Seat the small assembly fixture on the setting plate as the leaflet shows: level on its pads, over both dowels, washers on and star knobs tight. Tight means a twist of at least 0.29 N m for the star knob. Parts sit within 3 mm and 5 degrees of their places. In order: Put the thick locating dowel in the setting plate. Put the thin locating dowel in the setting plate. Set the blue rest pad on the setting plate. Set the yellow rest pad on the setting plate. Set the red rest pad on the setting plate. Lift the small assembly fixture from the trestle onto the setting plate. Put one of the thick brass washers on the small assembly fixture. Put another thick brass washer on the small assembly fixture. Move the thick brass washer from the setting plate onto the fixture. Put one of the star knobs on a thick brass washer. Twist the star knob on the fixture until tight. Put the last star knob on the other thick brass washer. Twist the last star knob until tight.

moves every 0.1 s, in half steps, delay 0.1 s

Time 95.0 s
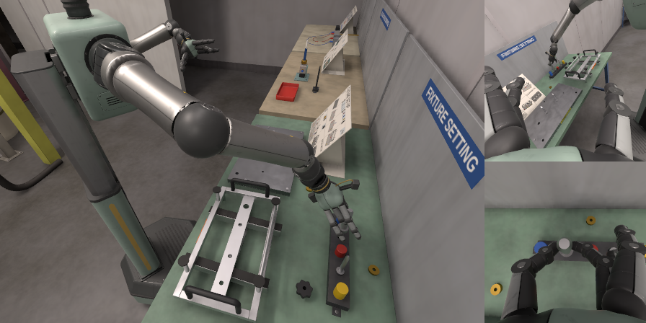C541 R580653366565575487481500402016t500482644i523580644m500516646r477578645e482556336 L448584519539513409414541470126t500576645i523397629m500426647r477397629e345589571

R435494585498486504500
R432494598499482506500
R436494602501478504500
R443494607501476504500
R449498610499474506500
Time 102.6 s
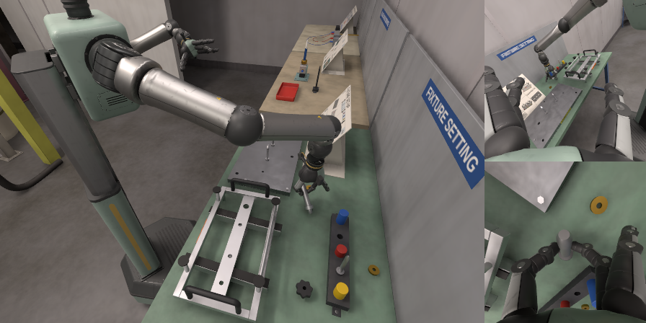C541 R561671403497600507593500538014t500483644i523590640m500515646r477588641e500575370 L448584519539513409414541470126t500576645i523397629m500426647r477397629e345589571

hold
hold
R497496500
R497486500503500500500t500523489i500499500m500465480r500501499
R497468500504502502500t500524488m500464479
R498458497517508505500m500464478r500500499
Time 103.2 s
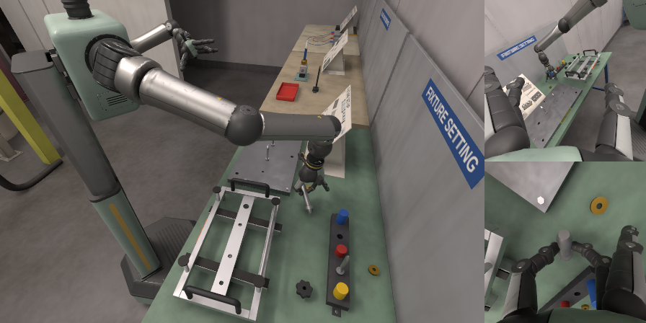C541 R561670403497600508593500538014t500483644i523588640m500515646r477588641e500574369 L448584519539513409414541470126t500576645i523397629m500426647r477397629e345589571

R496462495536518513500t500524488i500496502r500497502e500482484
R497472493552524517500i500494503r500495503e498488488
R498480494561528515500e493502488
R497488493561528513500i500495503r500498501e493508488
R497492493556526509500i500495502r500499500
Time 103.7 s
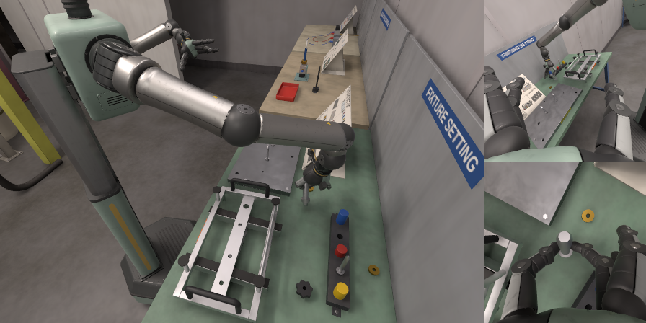C541 R561663403491587549598500519014t500483644i523583643m500515646r477584643e498573364 L448584519539513409414541470126t500576645i523397629m500426647r477397629e345589571

R495494497548522505500
R493496501535516503500r500498501
R493496498521510501500r500497501
hold
hold
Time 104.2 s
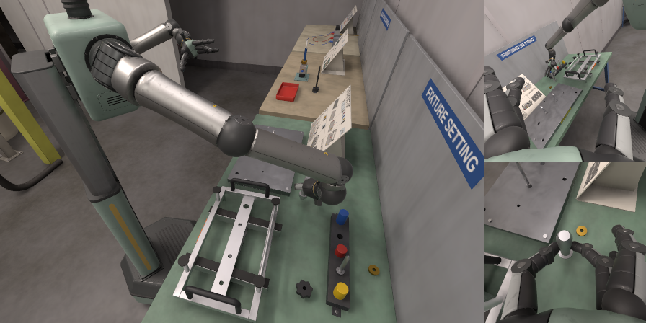C541 R561662402497565576600500504014t500483644i523578645m500515646r477580644e496578363 L448584519539513409414541470126t500576645i523397629m500426647r477397629e345589571

Rr500497501
hold
hold
hold
R493494501
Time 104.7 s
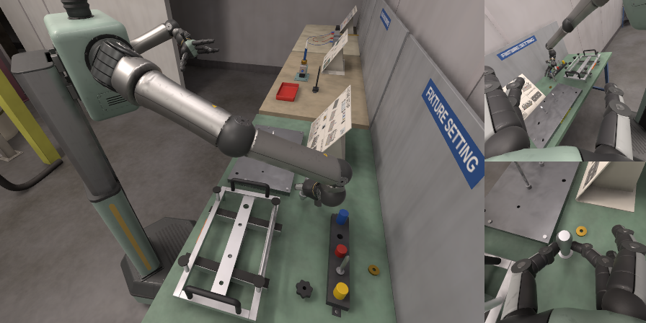C541 R561662402497566575600500504014t500483644i523578645m500515646r477578645e496578363 L448584519539513409414541470126t500576645i523397629m500426647r477397629e345589571

hold
R493494501
hold
hold
R499478518
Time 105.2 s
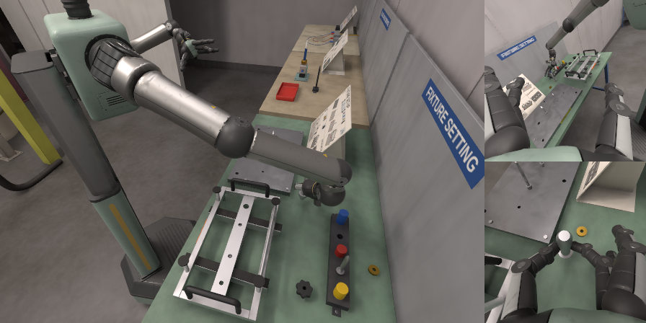C541 R561662402497566575600500504014t500483644i523578645m500515646r477577645e496578362 L448584519539513409414541470126t500576645i523397629m500426647r477397629e345589571

R503458539
R506438559502500499500
R511422571
R512414580
R510416587
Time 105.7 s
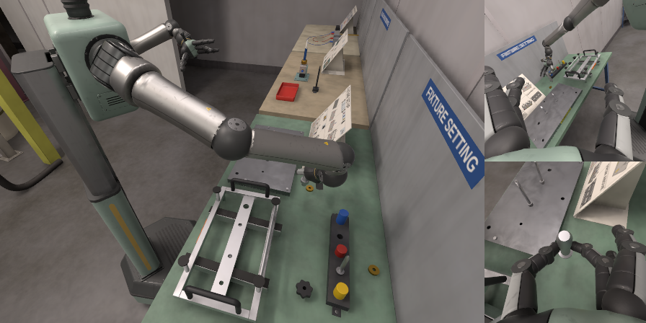C541 R564646418497565576600500504014t500483644i523578645m500515646r477577645e495575358 L448584519539513409414541470126t500576645i523397629m500426647r477397629e345589571

R508424596502498499500
R504438602
R501454610
R494470615500500497500e519508546
R487490618e517514550
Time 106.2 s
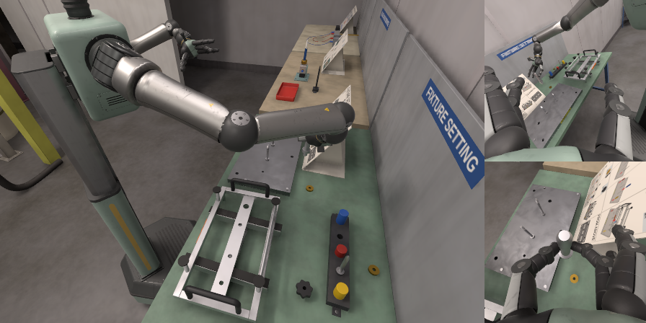C541 R566632444497565576600499505014t500483644i523578645m500515646r477577645e499575367 L448584519539513409414541470126t500576645i523397629m500426647r477397629e345589571

R481506617502498496500
R482516615
R477522616
R472526612
R467528609500500497500
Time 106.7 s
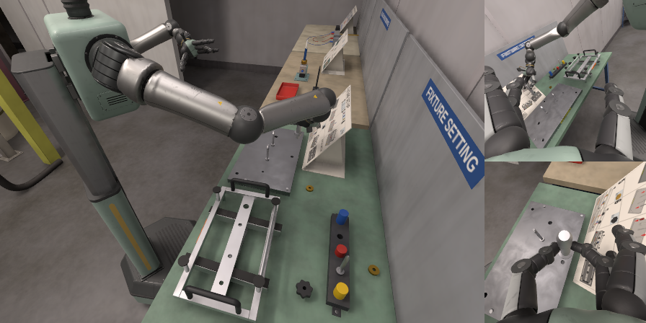C541 R561637480497565576600498506014t500483644i523578645m500515646r477577645e501582384 L448584519539513409414541470126t500576645i523397629m500426647r477397629e345589571

R458530608
R452532603
R448532598502498499500
R444534596
R451534583e489520557
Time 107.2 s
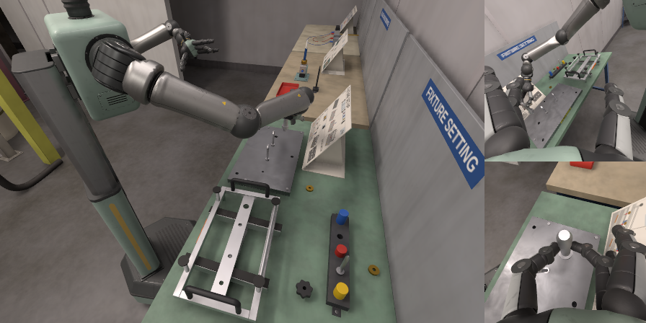C541 R549647509497565576600497507014t500483644i523578645m500515646r477577645e499590401 L448584520539513409414541470126t500576645i523397629m500426647r477397629e345589571

R456538566e489516550
R475530536500500497500
R491526507
R499512496
hold
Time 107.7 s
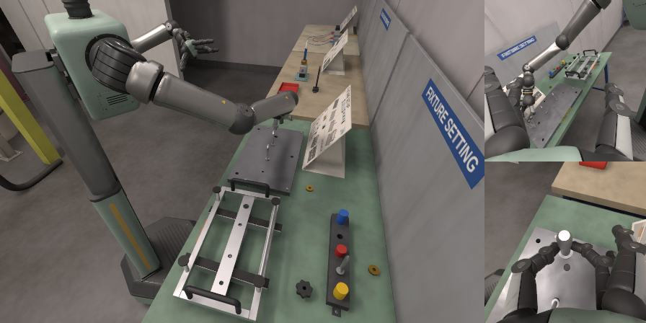C541 R543656518497565576600496507014t500483644i523578645m500515646r477577645e497594408 L448584520539513409414541470126t500576645i523397629m500426647r477397629e345589571

hold
R498496497
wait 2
R499496496
R501498494
hold
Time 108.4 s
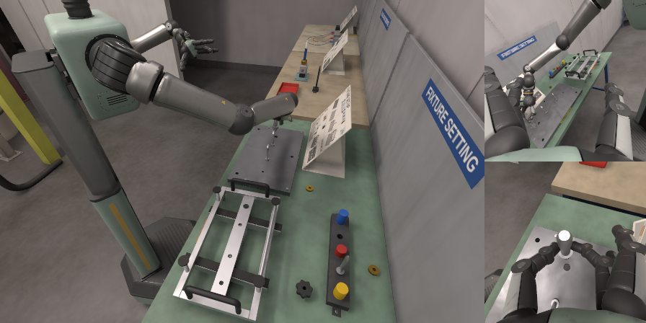C541 R544656518497565576600496507014t500483644i523578645m500515646r477577645e497594408 L448584520539513409414541470126t500576645i523397629m500426647r477397629e345589571

hold
R498498484
R499502470
R501504466
R501502469
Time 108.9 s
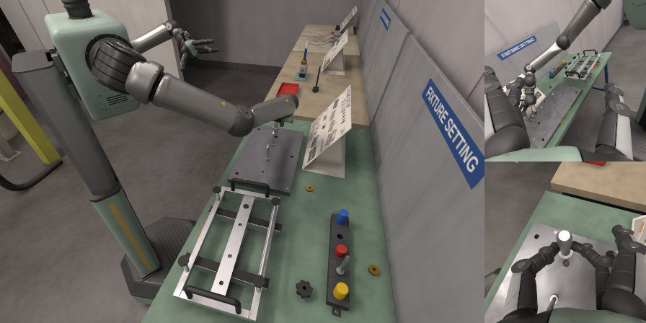C541 R544657513497565576600496507014t500483644i523578645m500515646r477577645e497595404 L448584520539513409414541470126t500576645i523397629m500426647r477397629e345589571

R500502474
R498500481
hold
hold
hold
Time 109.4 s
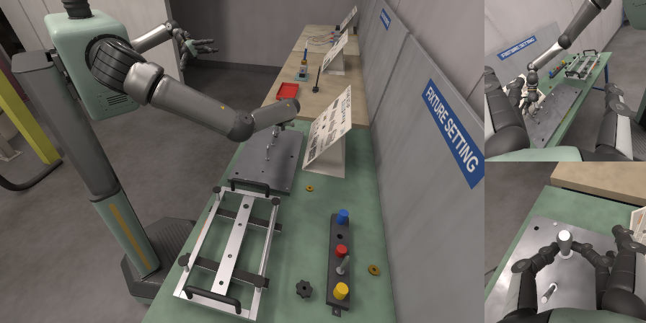C541 R545658510497565576600496507014t500483644i523578645m500515646r477577645e497595401 L448584520539513409414541470126t500576645i523397629m500426647r477397629e345589571

hold
R499500498
R499502498
R497504500
R496506498
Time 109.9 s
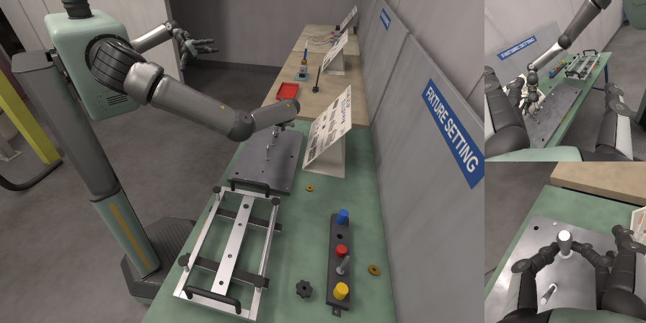C541 R545659510497565576600496507014t500483644i523578645m500515646r477577645e496595402 L448584520539513409414541470126t500576645i523397629m500426647r477397629e345589571

R498504497
hold
hold
hold
R498500497
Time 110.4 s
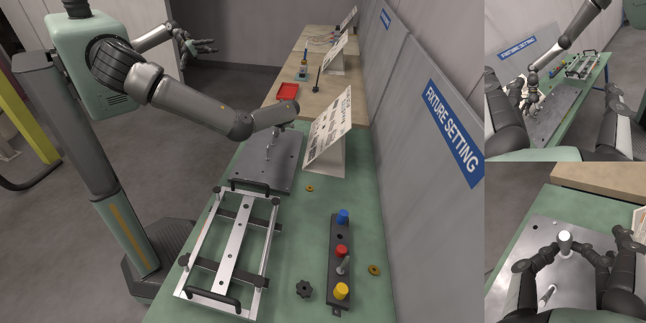C541 R545660510497565576600496507014t500483644i523578645m500515646r477577645e496596402 L448584520539513409414541470126t500576645i523397629m500426647r477397629e345589571

R498504497
hold
hold
R496496498
hold
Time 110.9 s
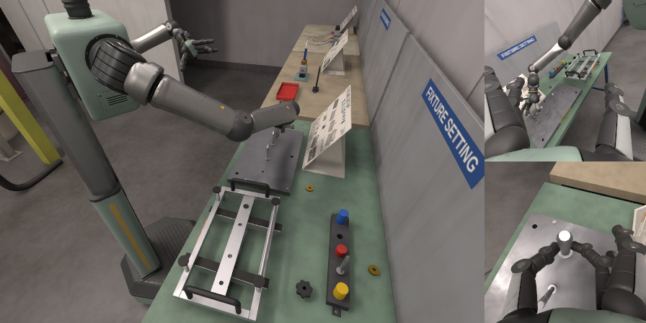C541 R545661510497565576600496507014t500483644i523578645m500515646r477577645e496596402 L448584520539513409414541470126t500576645i523397629m500426647r477397629e345589571

hold
R499500498
R498504497
hold
R498498497
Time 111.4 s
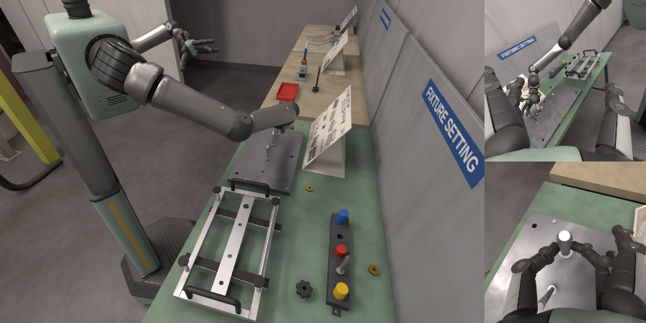C541 R545663510497565576600496507014t500483644i523578645m500515646r477577645e496596402 L448584520539513409414541470126t500576645i523397629m500426647r477397629e345589571

hold
hold
R497500500
R497504500
hold
hold
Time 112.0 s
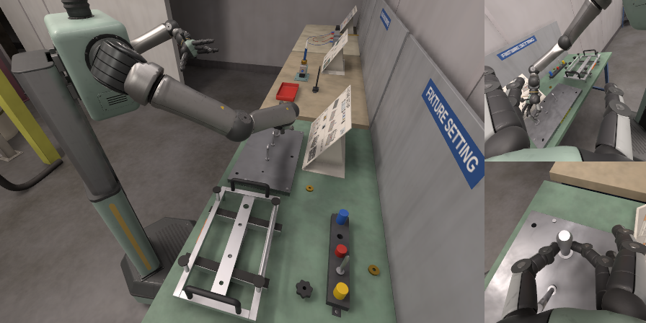C541 R545664510497565576600496507014t500483644i523578645m500515646r477577645e496596403 L448584520539513409414541470126t500576645i523397629m500426647r477397629e345589571

hold
R498508497t500513495m500480491
R498516497t500501500m500499500
R498510497t500499500m500501500
hold
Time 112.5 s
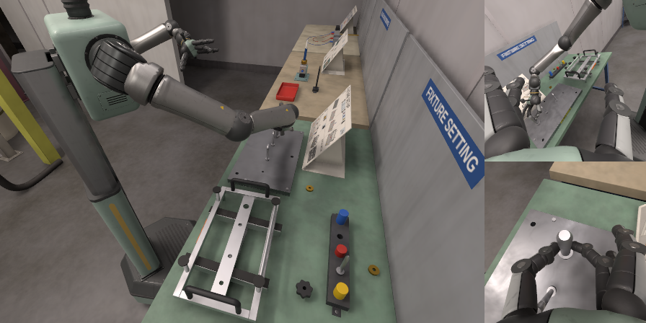C541 R545665510497564576600496507017t500482644i523578645m500517646r477577645e495597404 L448584519539513409414542470126t500576645i523397629m500426647r477397629e345589571

Rt500499500
R499498496t500499500m500500499
R497480487t500495500i500502499m500504500r500502499
R499460473499500498500t500497500i500508496m500503500r500508496
R501446456496492488500t500497500i500511495m500504500r500511494
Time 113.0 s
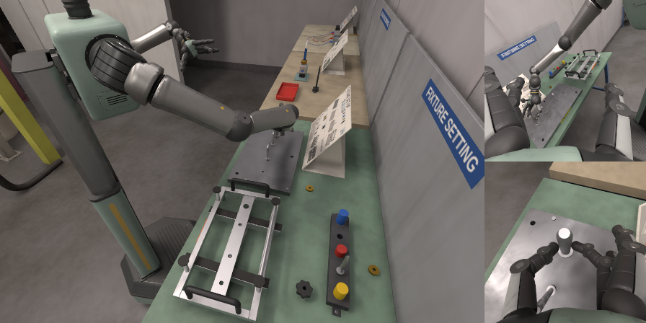C541 R545662507498565576600495507023t500479644i523580644m500520646r477580644e496596400 L448584520539513409414541470126t500576645i523397629m500426647r477397629e345589571

R503438439493484475500i500515491m500502500r500516491
R505436419490474462500i500514491r500515491
R507438403487464452500t500499501i500512491r500512491e513448410
R509438396482458445500i500508494r500508494e511436412
R509438396479452442500i500505496
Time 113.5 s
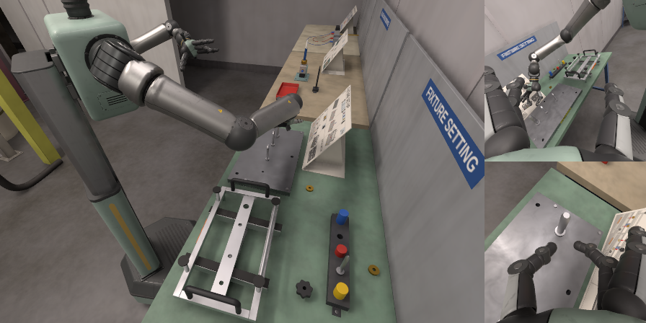C541 R547645485506573568585461535027t500477645i523600632m500521646r477598633e498585376 L448584519539513409414541470126t500576645i523397629m500426647r477397629e345589571

R508442394475446440500
R509446393471444438500i500501499r500504497
R508456394468440441500
R509462390464436442500
R508472394462436446500
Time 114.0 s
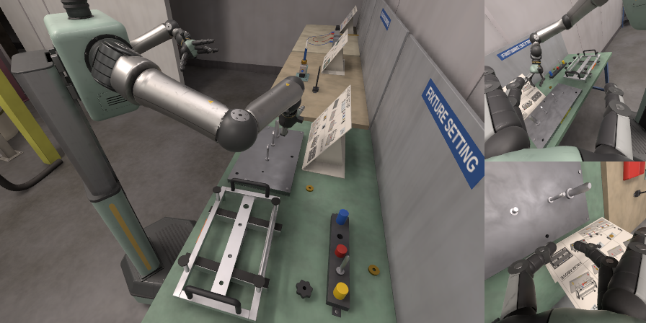C541 R550633455518583552522445580027t500477645i523601631m500521646r477602629e495568356 L448584519539513409414541470126t500576645i523397629m500426647r477397629e345589571

R509478396459432448500i500502498
R509484396457430453500
R508490394454430455500
R507494397452432459500
R508496394450430463500
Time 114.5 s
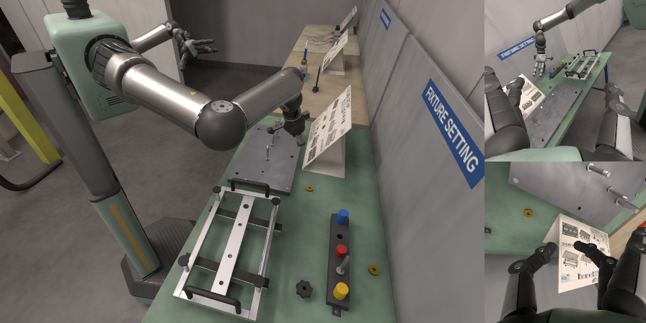C541 R553629425531590531447489584027t500477645i523601631m500521646r477603629e488558343 L448584519539513409414541470126t500576645i523397629m500426647r477397629e345589571

R508496394448430467500
R506498393446430471500
R506500395444428475500
R508502394443428479500
R508506391441430483500
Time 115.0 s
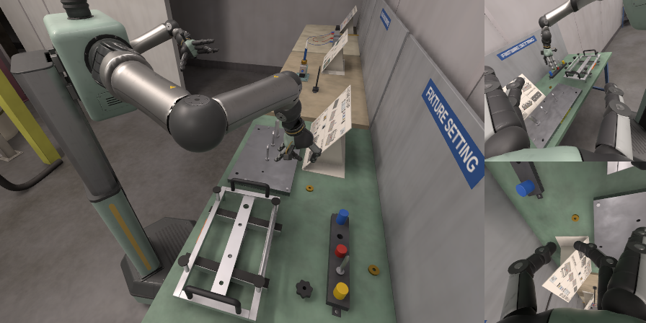C541 R556629398541590511412536532027t500477645i523601631m500521646r477603629e479550333 L448584519539513409414541470126t500576645i523397629m500426647r477397629e345589571

R507508387439432487500
R508512386440434492500
R509516383438434496500
R507518387440438499500
R506520385443442502500
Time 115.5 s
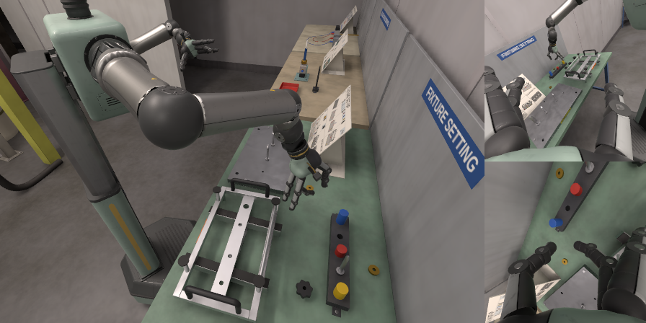C541 R559634363550586486424535445027t500477645i523601631m500521646r477603629e471543328 L448584519539513409414541470126t500576645i523397629m500426647r477397629e345589571

R507522384447448504500e480488488
R509524390453456505500
R516536411461464506500
R518548437471474505500
R518544468484486502500
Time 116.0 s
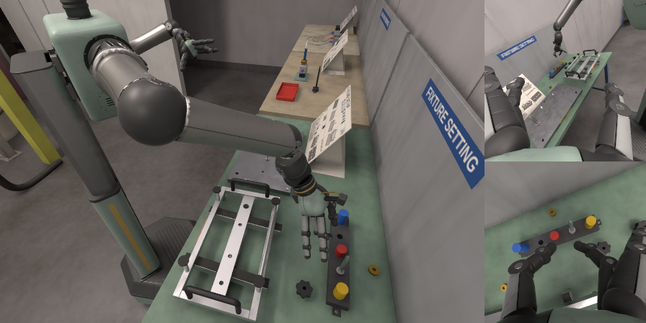C541 R563642337554580473450504413027t500477645i523601631m500521646r477603629e470542327 L448584519539513409414541470126t500576645i523397629m500426647r477397629e345589571

R511530488
R503512498
R498500501
hold
hold
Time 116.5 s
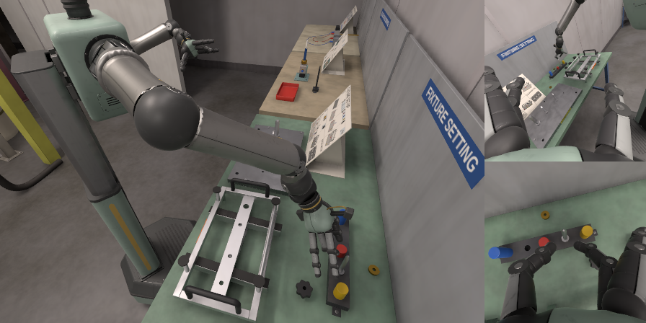C541 R566648334554579471453500412027t500477645i523601631m500521646r477603629e472545328 L448584519539513409414541470126t500576645i523397629m500426647r477397629e345589571

hold
hold
R497498502
R498498504
hold
